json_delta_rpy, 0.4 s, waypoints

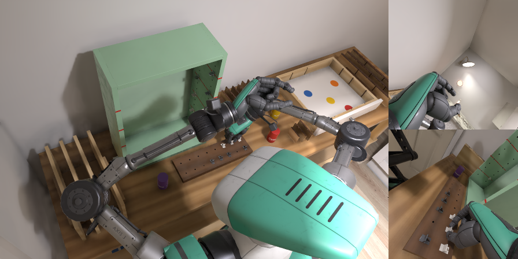R 479 -246 42, 0 5 -100, 6 100 5, 2, tips 15 34 124, 16 58 126, 7 44 69, -10 40 61, -21 40 55. L 282 -159 575, -63 -77 11, -76 58 -30, 9, tips 15 -30 124, 15 -65 125, 7 -43 74, -10 -40 66, -22 -39 59. Base. Camera -32 327 1126, 47 -34 -81, -46 -88 10

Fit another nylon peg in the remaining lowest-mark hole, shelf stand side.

{"right": {"position": {"x": -0.6, "y": -0.2, "z": 4.8}, "grip": 0.00, "thumb": {"thumb_x": 1.0, "thumb_y": 3.9, "thumb_z": -1.4}, "index": {"index_x": 1.0, "index_y": -6.1, "index_z": -1.9}, "middle": {"middle_x": -0.1, "middle_y": -0.1, "middle_z": -0.2}, "ring": {"ring_x": -0.1, "ring_y": 0.2, "ring_z": -0.2}, "little": {"little_x": 0.7, "little_y": -0.6, "little_z": 0.7}}, "left": {"position": {"x": 0.0, "y": -0.1, "z": -0.1}, "grip": 0.10, "thumb": {"thumb_x": -0.1, "thumb_y": 0.2, "thumb_z": 0.0}, "index": {"index_x": -0.2, "index_y": 0.1, "index_z": -0.1}, "middle": {"middle_x": -0.1, "middle_y": -0.1, "middle_z": 0.2}, "ring": {"ring_x": -0.1, "ring_y": -0.5, "ring_z": -0.5}, "little": {"little_x": 0.2, "little_y": 0.0, "little_z": 0.0}}, "base": {"forward": 0.1, "left": 0.0, "turn_left": 0.0}}
